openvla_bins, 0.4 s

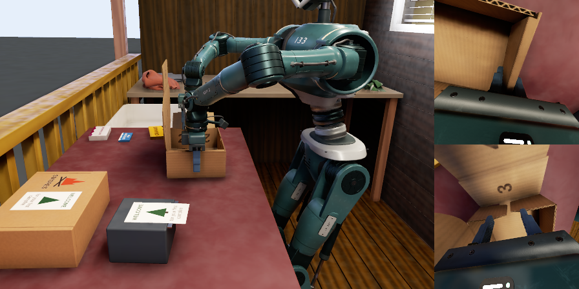R -90 -68 1355, -4 95 31, 100 1 9, 57. L -64 68 1123, -2 94 35, 8 35 -93, 16. Base. Camera 476, 1 -94 -33

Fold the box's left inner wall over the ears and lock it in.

128 128 128 128 128 128 140 128 138 134 127 127 127 73 128 128 128
